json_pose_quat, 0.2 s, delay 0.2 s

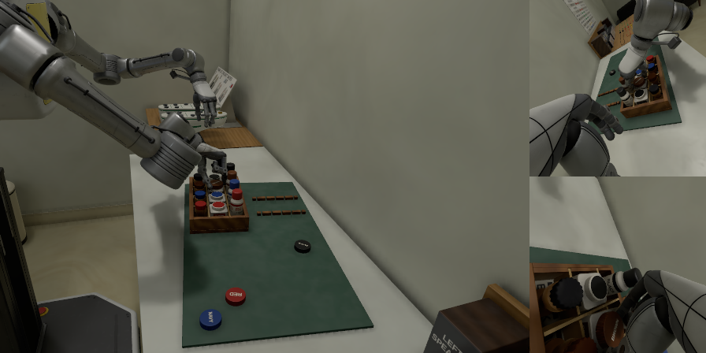R 562 9 88, 16 -39 -91, 92 38 0, 26, tips 14 20 134, 16 76 135, 7 48 68, -11 47 60. L 573 310 211, 0 0 -100, -34 94 0, 60, tips 12 -13 134, 26 -89 136, 7 -89 135, -11 -44 71. Base. Camera 310 -1050 636, 33 84 -43, 94 -34 7
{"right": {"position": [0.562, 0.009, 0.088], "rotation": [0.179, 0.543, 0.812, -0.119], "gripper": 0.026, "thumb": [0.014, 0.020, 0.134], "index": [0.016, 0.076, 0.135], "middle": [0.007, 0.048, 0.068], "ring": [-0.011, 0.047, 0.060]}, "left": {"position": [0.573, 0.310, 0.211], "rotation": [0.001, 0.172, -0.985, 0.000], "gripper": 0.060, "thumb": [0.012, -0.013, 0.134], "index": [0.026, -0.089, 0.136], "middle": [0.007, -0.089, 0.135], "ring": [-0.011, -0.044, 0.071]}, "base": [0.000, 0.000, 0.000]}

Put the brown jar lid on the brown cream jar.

{"right": {"position": [0.562, 0.009, 0.090], "rotation": [0.179, 0.542, 0.812, -0.120], "gripper": 0.035, "thumb": [0.012, 0.013, 0.134], "index": [0.016, 0.084, 0.136], "middle": [0.007, 0.048, 0.071], "ring": [-0.011, 0.046, 0.063]}, "left": {"thumb": [0.013, -0.013, 0.134], "index": [0.026, -0.089, 0.135], "ring": [-0.011, -0.044, 0.072]}}
